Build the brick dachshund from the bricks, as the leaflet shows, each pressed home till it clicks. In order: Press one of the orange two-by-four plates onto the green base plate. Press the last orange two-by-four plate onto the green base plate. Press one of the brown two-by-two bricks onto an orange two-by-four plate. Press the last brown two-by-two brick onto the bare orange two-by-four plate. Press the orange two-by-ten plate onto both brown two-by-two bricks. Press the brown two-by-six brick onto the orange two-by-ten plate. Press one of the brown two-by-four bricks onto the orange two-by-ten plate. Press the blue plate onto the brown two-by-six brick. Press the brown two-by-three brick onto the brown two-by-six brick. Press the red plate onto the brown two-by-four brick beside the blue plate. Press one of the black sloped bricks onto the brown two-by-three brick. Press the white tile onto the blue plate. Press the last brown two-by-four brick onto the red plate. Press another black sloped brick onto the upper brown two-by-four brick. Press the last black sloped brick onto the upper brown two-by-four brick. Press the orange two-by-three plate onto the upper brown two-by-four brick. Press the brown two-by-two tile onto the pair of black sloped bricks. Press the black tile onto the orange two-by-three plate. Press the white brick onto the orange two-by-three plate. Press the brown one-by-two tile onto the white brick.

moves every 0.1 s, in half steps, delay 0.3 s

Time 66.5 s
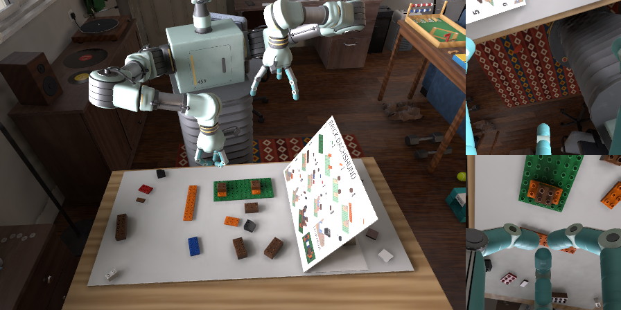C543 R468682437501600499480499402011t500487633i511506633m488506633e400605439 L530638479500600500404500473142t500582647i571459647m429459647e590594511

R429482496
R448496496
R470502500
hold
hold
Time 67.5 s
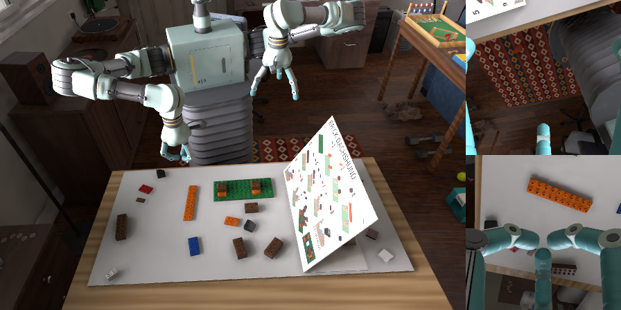C543 R448675436500600500480500402011t500487633i511506633m488506633e380602446 L530638479500600500404500473142t500582647i571459647m429459647e590594511

R502502504
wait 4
B501503500
B503511500
B506524500
B509538499
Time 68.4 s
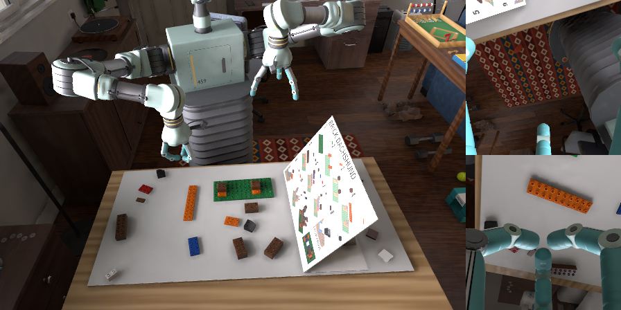C543 R448675436500600500480500402011t500487633i511506633m488506633e380602446 L530638479500600500404500473142t500582647i571459647m429459647e591594511

B512550499
R512500503 B515558499
B516563500
B516565499
B516564499
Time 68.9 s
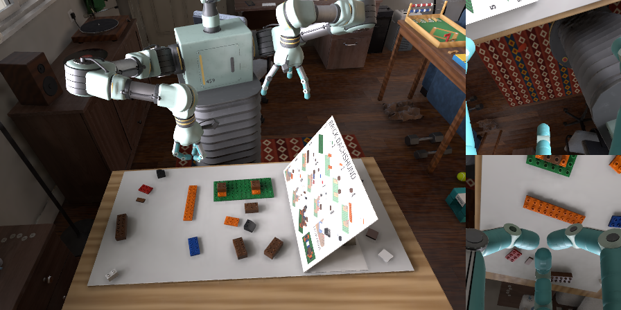C543 R464675436500600500480500402011t500487633i511506633m488506633e401602446 L546638480500600500404500473142t500582647i571459647m429459647e611595512

B515560499
B513553500
B511544500
B508532500
B505519499
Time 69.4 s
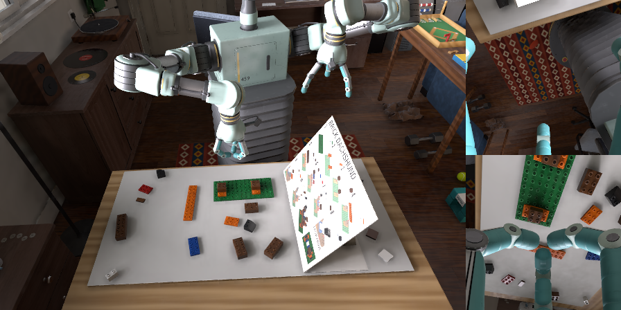C543 R497675437500600500480500402011t500487633i511506633m488506633e431602448 L579638480500600500404500473142t500582647i571459647m429459647e641594511

hold
hold
hold
hold
hold
